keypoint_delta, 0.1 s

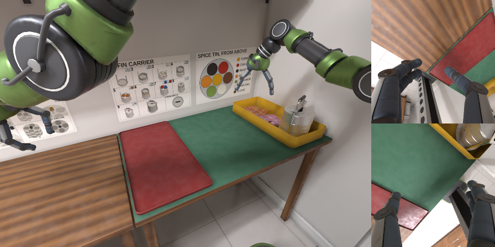R 299 269 756, 0 100 0, 90 0 -44, 126, tips 0 -75 146, 12 74 146, -12 74 147. L -433 267 411, 19 97 18, 42 -24 87, 45, tips 0 32 146, 12 -30 147, -12 -30 147. Base. Camera 570, -2 50 87, 100 4 0

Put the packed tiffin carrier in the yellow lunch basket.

R453498491496501491503501507i500499500m500500500 L500500500502499504498501496t500500500i500500500m500499500 B500500500
